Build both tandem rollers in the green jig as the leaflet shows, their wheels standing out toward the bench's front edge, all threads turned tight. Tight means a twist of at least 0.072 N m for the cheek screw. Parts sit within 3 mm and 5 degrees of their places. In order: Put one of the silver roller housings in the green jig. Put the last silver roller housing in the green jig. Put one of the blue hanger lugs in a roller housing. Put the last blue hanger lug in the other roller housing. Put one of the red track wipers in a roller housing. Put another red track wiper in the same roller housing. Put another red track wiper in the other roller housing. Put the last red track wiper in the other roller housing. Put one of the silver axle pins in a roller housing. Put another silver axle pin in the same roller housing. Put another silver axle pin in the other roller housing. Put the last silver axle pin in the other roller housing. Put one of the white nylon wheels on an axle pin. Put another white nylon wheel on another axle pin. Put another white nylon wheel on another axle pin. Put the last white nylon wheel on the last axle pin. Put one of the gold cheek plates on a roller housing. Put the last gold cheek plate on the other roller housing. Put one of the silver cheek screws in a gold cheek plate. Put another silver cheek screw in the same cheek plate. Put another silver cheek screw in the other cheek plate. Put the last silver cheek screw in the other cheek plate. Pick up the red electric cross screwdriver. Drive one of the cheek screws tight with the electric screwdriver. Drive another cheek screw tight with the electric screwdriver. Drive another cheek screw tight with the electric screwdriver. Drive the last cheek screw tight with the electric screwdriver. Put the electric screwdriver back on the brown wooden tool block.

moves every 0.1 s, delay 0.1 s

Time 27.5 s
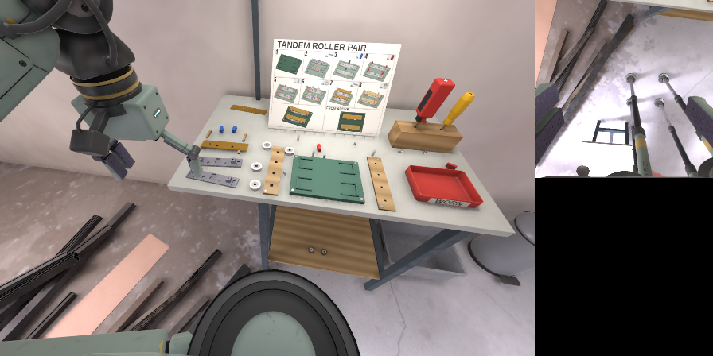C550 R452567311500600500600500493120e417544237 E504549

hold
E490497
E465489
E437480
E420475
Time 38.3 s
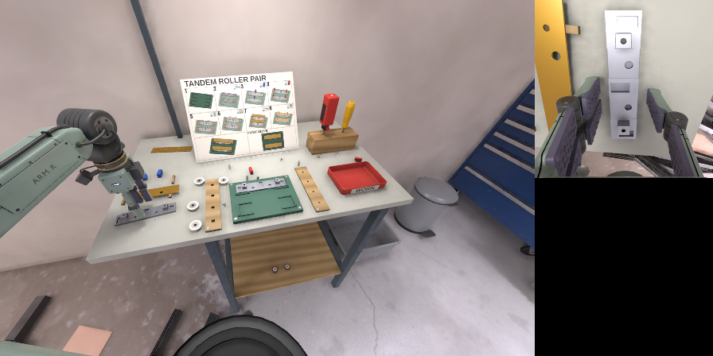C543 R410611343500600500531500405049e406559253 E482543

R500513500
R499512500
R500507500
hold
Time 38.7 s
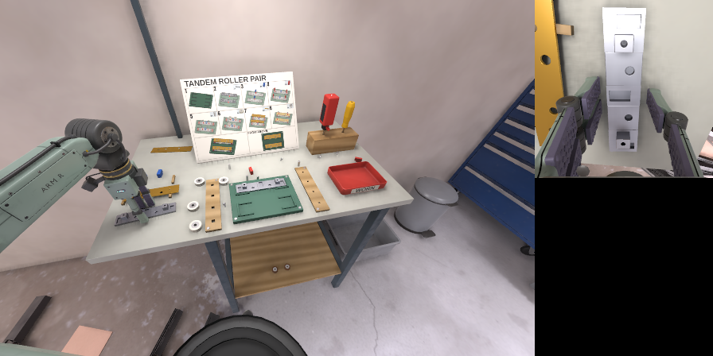C543 R410616343500600500531500405049e405562253 E482543

hold
R500500500500500500477
hold
hold
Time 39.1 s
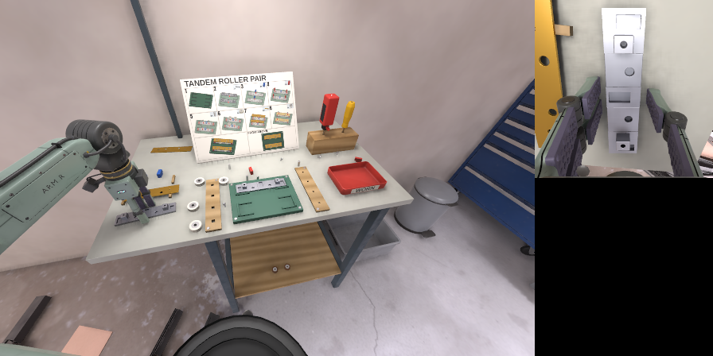C543 R410617343500600500532500405046e405562253 E482543

hold
hold
hold
hold
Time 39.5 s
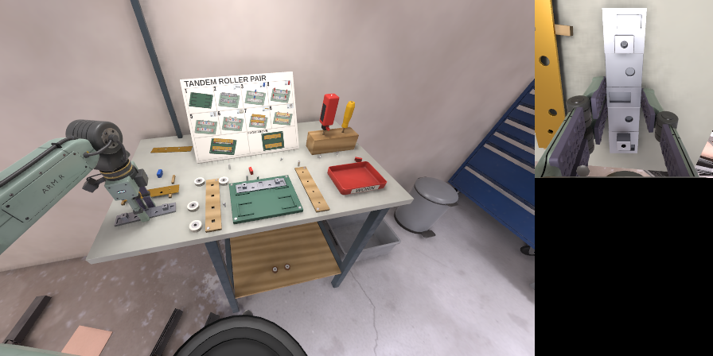C543 R410617343500600500531500405036e405562253 E482543

hold
R504490500e502490501
R510480501
R523479502500501500500
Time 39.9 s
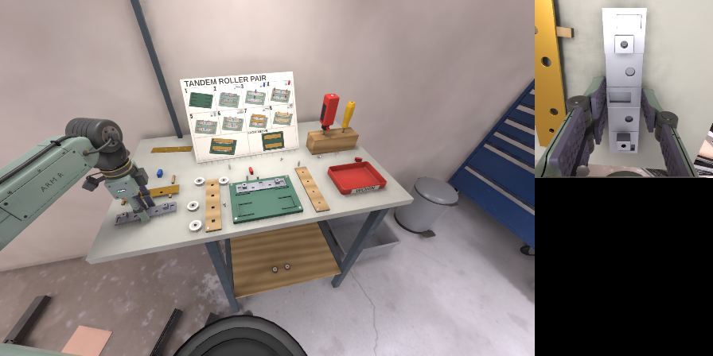C543 R412613343500600500532500405036e406559253 E482543

R535486502500502500500
R546493503500502500500e503492509
R550496504500502500500e504491513
R554497504e505491517
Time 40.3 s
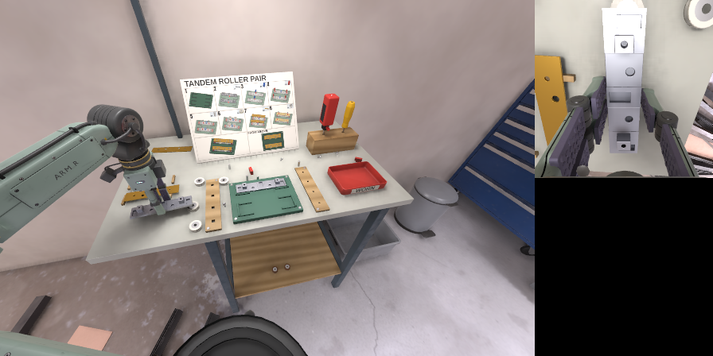C543 R429609344499600500529500404036e407556257 E482543

R553498503500502500500e505493519
R554498503e506493522
R553498503500502499500e507493524
R554498504500502499500e509492527
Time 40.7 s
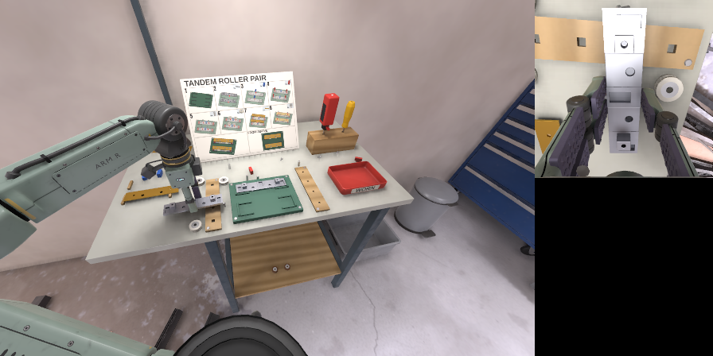C543 R452608345499600500527500404036e410552266 E482543

R554497504500502499500e511492530
R553497503e513492531
R552498503500502499500e515492532
R553498503e515503537
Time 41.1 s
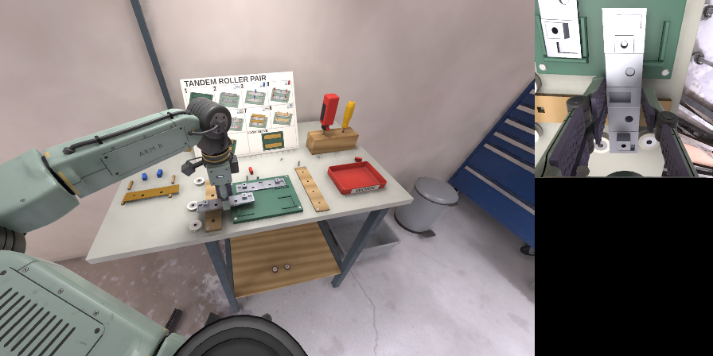C543 R472608346499600500525500403036e414550275 E482543

R553498504500502500500e516510541
R547500503500502500500e518506536
R540501502e518499528
R528504501500501499500e513499519
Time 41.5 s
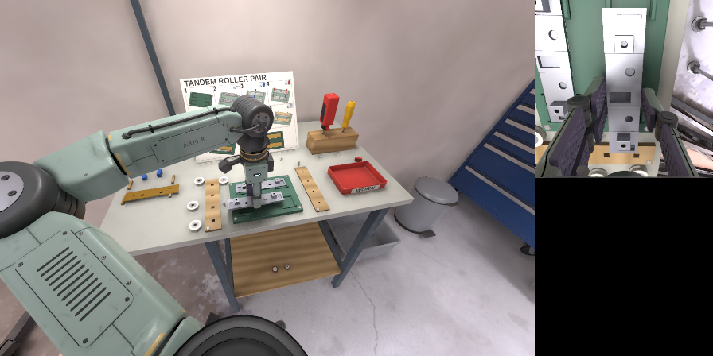C543 R493608348499600500522500402036e421551291 E482543

R515507501
R505506501
hold
hold
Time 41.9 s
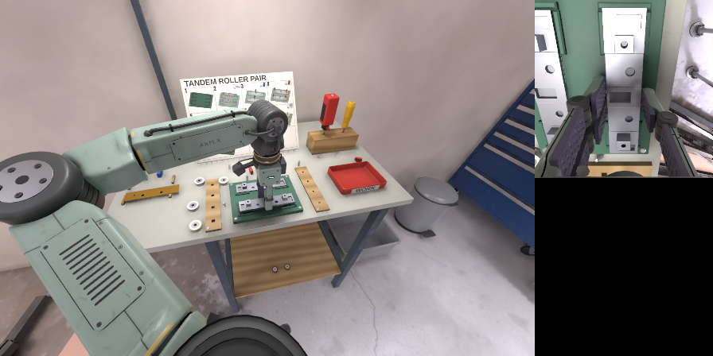C543 R499610348500600500521500402036e425551297 E482543

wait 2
R499500499501501501500
R499503499
R500505500
R500506500
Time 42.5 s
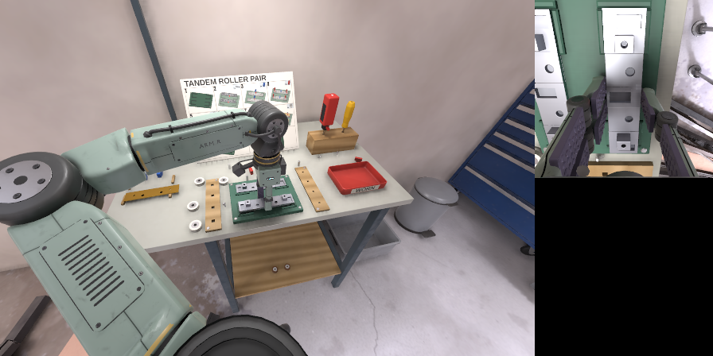C543 R499611348499600501520501402036e424551297 E482543

R500506500500500500510
R500504500500500500508
hold
hold
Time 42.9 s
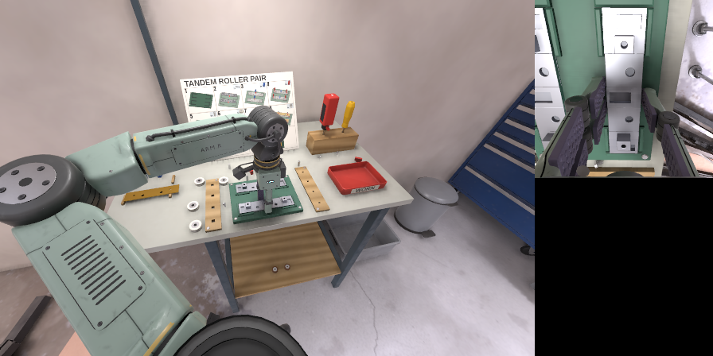C543 R499613348499600500520500402044e424553297 E482543

hold
hold
R498488500500499500500
R494478502500497500500e499489493
R485477506500493500500e497488489
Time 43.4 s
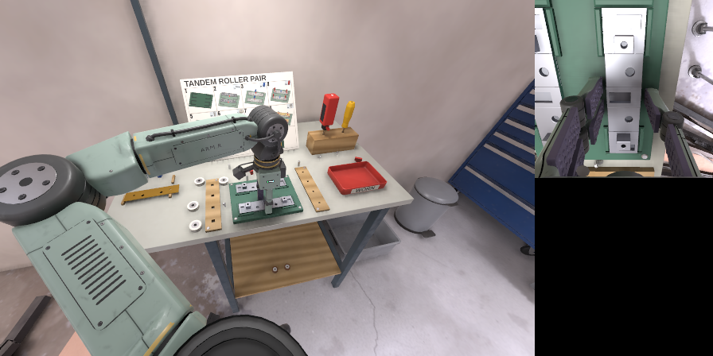C543 R499612348499600500521500402044e424552297 E482543

R475484510500489500500e493493486
R462492515500483500500e490498483
R455497518500480500480e489500482
R449499520500478500500e489501482
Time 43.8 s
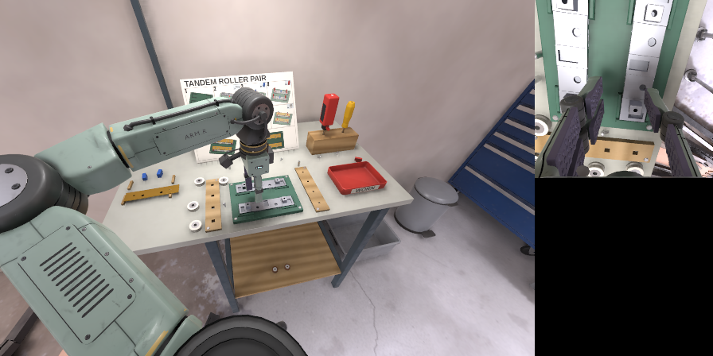C543 R489604352499600500536501407044e422549292 E482543

R450500520500478500500e491500485
R449500520500477500500e493500487
R450500520501478500500e495501491
R449500520501478501500e496501493
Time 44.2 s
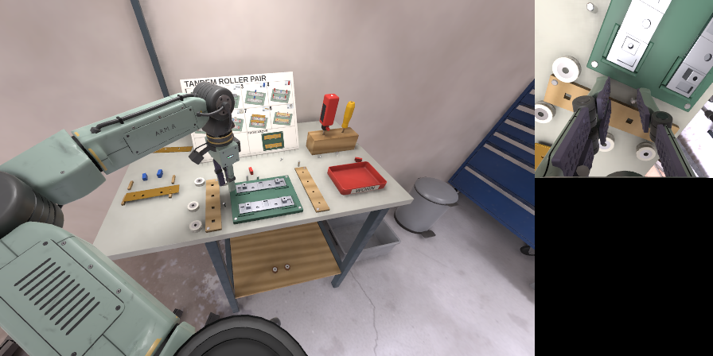C543 R468604360500600500564500423025e418550285 E482543

R450500520500478501500e498501497
R449500520500477501500e500502500
R449500521501477500500e501502503
R450499520501478500500e502502506
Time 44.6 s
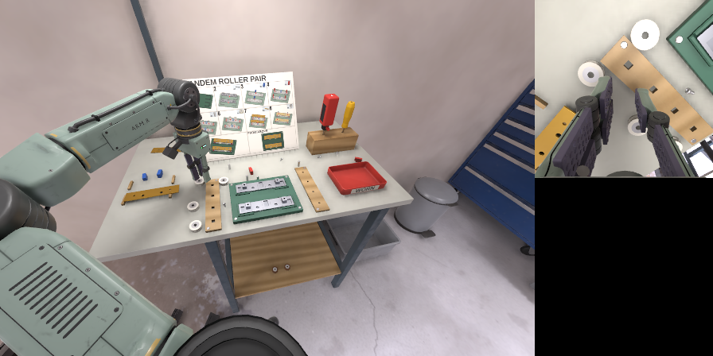C543 R446604369500600500586500448024e417550284 E482543

R449499520500478501500e504503510
R449500520500478501500e506504515
R451501521501478501500e507506517
R450500521501477501500e510507521
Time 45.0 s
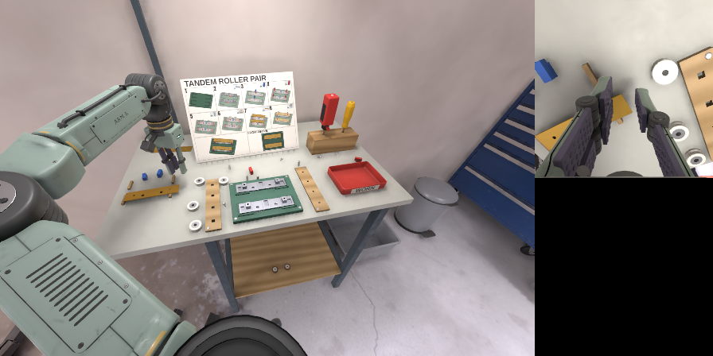C543 R424604378500600500598499479024e419552288 E482543

R453502519501479501500e512508524
R465508515500484501500
R478513510500490501500
R491510505501496501500
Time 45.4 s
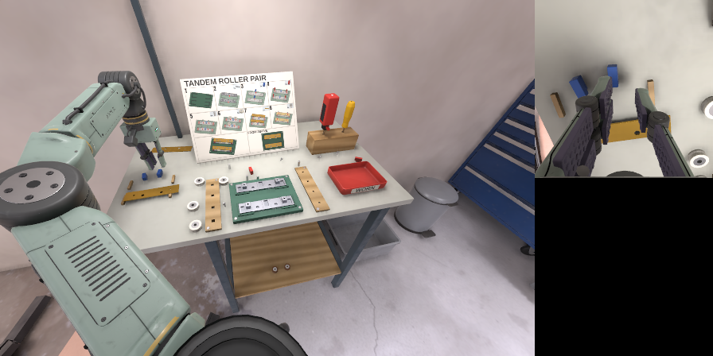C543 R405605385501600500600499509024e423556298 E482543

R497503502501499501500
hold
R501500501
hold
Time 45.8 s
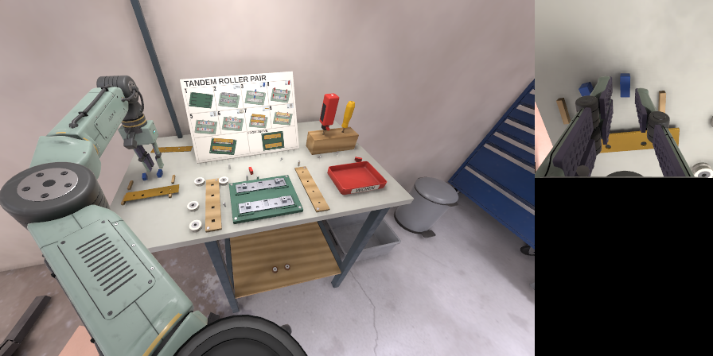C543 R403608386500600500599500512024e424557299 E482543

hold
R501507500
R501515501
R501519500
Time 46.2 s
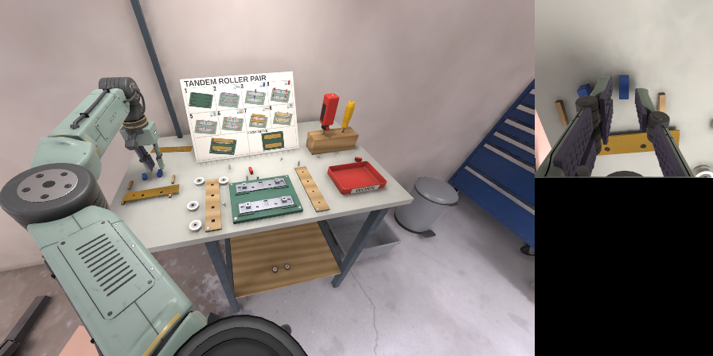C543 R403609387500600500599500512024e424558299 E482543

R500516500
R500508500
hold
hold
